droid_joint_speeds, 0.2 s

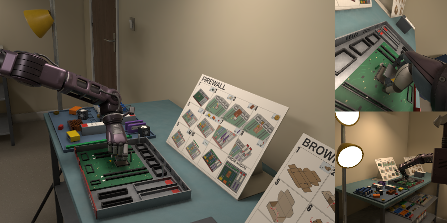R joints 82 51 -116 51 69 -74 115, 503 -526 32, 0 0 -100, -23 -97 0, 21, tips 14 17 91, 13 63 92, 5 38 54, -9 35 48, -18 34 44. Torso joints 708. Base. Camera 48 -1379 554, 56 75 -34, 81 -59 4

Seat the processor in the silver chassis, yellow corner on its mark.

[-0.06, -0.12, -0.03, -0.13, -0.05, -0.01, 0.03, 0.92, 0.000, 0.000, 0.000, 0.000, 0.000, 0.000, 0.000, 0.000, 0.000, 0.000, 0.000, 0.000, 0.000, 0.000, 0.000, 0.000, 0.000, 0.000, 0.00]
